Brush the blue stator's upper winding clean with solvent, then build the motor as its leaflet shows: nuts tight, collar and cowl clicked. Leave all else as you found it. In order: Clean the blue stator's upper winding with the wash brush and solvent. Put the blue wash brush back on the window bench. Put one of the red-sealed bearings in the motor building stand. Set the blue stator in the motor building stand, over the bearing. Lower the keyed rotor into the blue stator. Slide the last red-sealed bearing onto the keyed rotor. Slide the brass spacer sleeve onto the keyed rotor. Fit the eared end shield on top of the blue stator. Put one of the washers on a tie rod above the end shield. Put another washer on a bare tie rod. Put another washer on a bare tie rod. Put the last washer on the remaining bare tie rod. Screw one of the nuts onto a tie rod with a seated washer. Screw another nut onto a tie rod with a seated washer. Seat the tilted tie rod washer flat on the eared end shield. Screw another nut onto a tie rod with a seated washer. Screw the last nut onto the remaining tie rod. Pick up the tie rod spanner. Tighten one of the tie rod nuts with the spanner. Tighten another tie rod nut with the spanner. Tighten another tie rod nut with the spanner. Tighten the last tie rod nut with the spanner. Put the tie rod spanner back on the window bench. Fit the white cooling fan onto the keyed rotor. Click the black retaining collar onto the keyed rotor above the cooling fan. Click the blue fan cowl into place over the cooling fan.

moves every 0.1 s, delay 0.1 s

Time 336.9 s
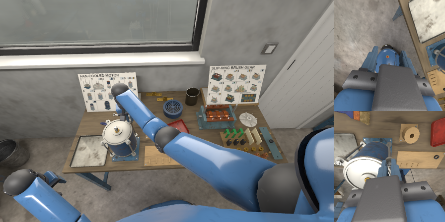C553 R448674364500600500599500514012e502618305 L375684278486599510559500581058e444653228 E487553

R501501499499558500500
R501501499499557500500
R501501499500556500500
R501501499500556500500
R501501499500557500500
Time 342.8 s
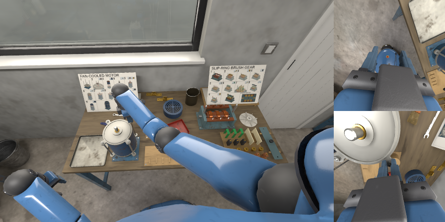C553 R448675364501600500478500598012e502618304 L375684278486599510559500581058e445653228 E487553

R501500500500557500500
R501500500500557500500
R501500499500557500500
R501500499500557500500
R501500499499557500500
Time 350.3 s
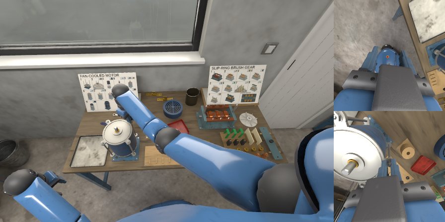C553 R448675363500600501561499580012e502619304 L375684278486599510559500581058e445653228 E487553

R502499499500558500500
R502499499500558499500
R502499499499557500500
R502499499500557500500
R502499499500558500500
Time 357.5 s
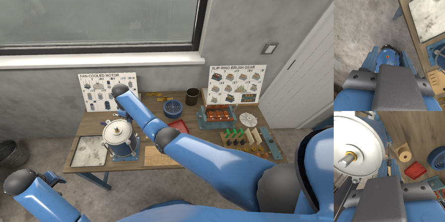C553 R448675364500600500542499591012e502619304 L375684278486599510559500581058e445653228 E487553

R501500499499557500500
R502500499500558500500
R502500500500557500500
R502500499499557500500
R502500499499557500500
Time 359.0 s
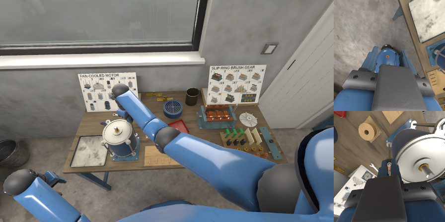C553 R448675364500600500448500414012e502618304 L375684278486599510559500581058e445653228 E487553

R501499500
hold
hold
hold
hold
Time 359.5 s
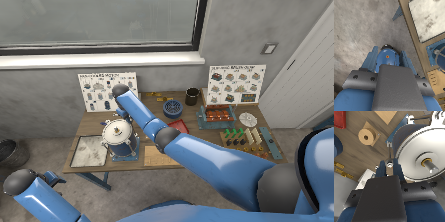C553 R448675364500600500440500420021e502619304 L375684278486599510559500581058e444653228 E487553

hold
R500500500500477500500
R500500500500454500500
R500500500500446500500
R500499499500445500500
R501499499500445500500
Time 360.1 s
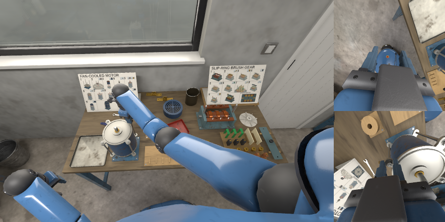C553 R448675364500600500491500400021e502618304 L375684278486599510559500581058e444653228 E487553

R500500500500445500500
R500500500500445500500
R500499500500445500500
R500499500500445500500
R500500500500445500500
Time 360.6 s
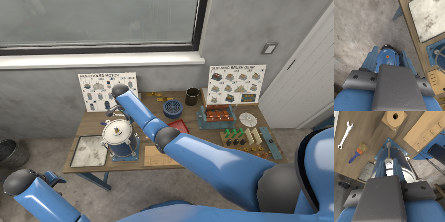C553 R448675364501600500582500443021e502618304 L375684278486599510559500581058e444653228 E487553

R500500500500446500500
R500500500500446500500
R500499500500445500500
R501499500500445500500
R501499500500445500500
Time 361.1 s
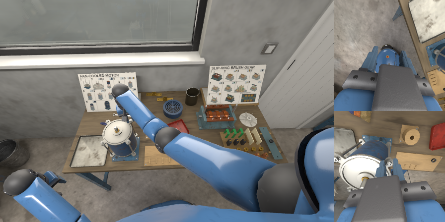C553 R448675364501600500591500542021e502618304 L375684278486599510559500581058e444653228 E487553

R500500499500445500500
R500500499500445500500
R500500500500445500500
R500499500500445500500
R500499500500449500479
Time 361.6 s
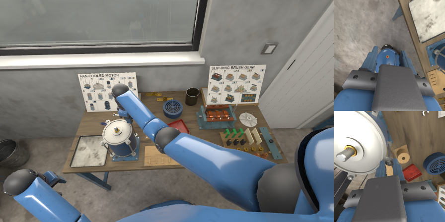C553 R448675364500600500508500600021e502618304 L375684278486599510559500581058e444653228 E487553

R500500500500469500500
R500500500500489500500
hold
hold
hold
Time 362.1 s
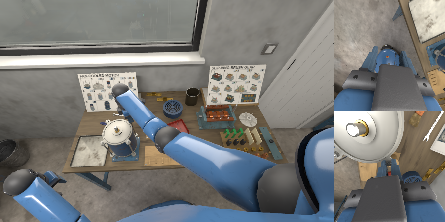C553 R448675364501600500460500592013e502618304 L375684278486599510559500581058e444653228 E487553

hold
hold
R501499499500523500500
R501499499500546500500
R500499499500554500500
R500499499500554500500
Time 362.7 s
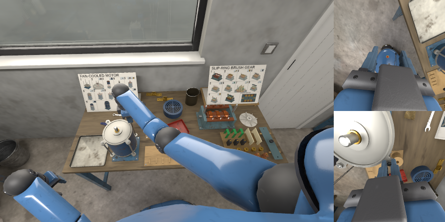C553 R448675363500600500493500600012e502618304 L375684278486599510559500581058e444653228 E487553

R500499500500554500500
R500499500500554500500
R501499500500554500500
R501499500500554500500
R501499500500554500500
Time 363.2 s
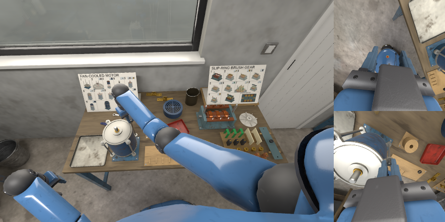C553 R448675364500600500582500557012e502618304 L375684278486599510559500581058e444653228 E487553

R501499500500554500500
R501499501500554500500
R501499501500554500500
R502499501500555500500
R502499500500554500500
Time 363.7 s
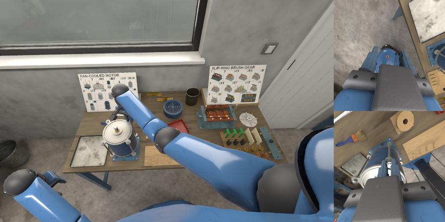C553 R448675364500600500591500459012e502618304 L375684278486599510559500581058e445653228 E487553

R502499500500554499500
R502499500500554499500
R502499500500554500500
R502499500500553500500
R503499500500545499500
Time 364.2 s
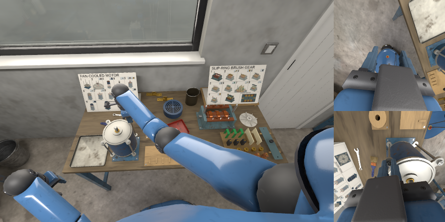C553 R448675364500600500511500401012e502618304 L375684278486599510559500581058e445653228 E487553

R503499499500535499500
R503499499500525499500
R503499499500517500500
R502499499500509500500
hold
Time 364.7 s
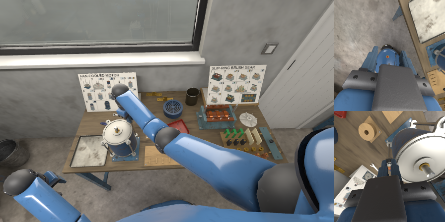C553 R448675364500600500453500412012e502619304 L375684278486599510559500581058e445653228 E487553

R501499499500500500500
hold
hold
hold
hold
R501499499500500500515
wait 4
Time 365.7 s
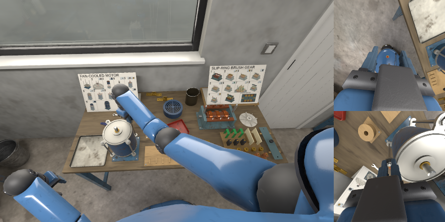C553 R448675364500600501451501413013e502619304 L375684278486599510559500581058e444653228 E487553

hold
hold
R501493500500498500500
R503485500500496500500
R511486500499487499500
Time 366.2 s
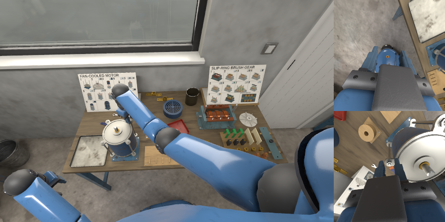C553 R448674364500600501452500412027e502619304 L375684278486599510559500581058e444653228 E487553

R520492499498475498500
R527499499498466499500
R530504500498462499500
R533508500498461499500
R533509501497460500500
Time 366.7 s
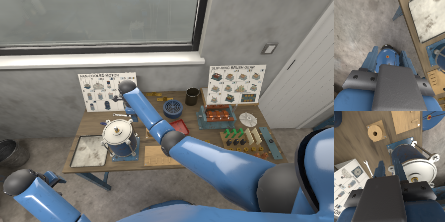C553 R459671364502600498499498400027e508624303 L375684278486599510559500581058e444653228 E487553

R534511501497460500500
R535513502498461501500
R537516503499461502500
R539518504499461502500
R541521504499461501500
